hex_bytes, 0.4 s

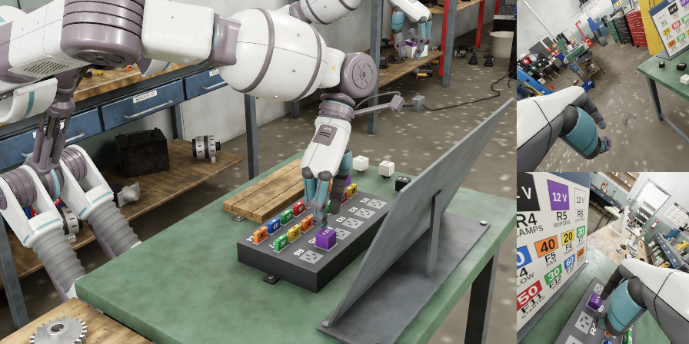R 101 517 936, 0 100 1, -57 1 -82, 17, tips 21 31 152, 23 81 154, 9 56 79. L 409 400 1638, 0 100 0, -78 1 62, 8, tips 21 -38 153, 24 -78 155, 9 -55 92. Base. Camera 620, -2 42 91, 100 5 0

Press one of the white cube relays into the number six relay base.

79445B7F77F37E747CCC67FE7F28067FD8317F98007FE876800800800800800800EFD800800800800800800800800800800800800
